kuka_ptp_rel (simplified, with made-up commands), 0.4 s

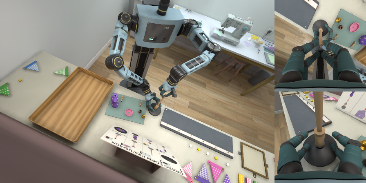R joints 64 22 -123 90 -29 -50 -149, 511 8 42, 79 44 -43, 48 -87 0, 59, tips 19 -38 131, 19 37 131, -19 38 131, -19 -38 131. L joints 94 14 -95 80 -86 87 -24, 494 11 247, 0 1 -100, 1 -100 -1, 7, tips 19 13 132, 19 -11 132, -19 -8 132, -19 9 131. Torso joints 779. Base. Camera 865 -350 937, -49 21 -85, 14 98 16

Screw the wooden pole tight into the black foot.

L: PTP_REL {A1 -0.53, A2 1.59, A3 0.71, A4 0.60, A5 -0.73, A6 0.51, A7 -35.02}
L: GRIP(0.0)
L: SET_thumb({thumb_x 0.0, thumb_y -12.2, thumb_z -5.3})
L: SET_index({index_x 0.0, index_y 17.3, index_z -8.7})
L: SET_middle({middle_x 0.0, middle_y 15.4, middle_z -8.8})
L: SET_ring({ring_x 0.0, ring_y -15.0, ring_z -8.7})
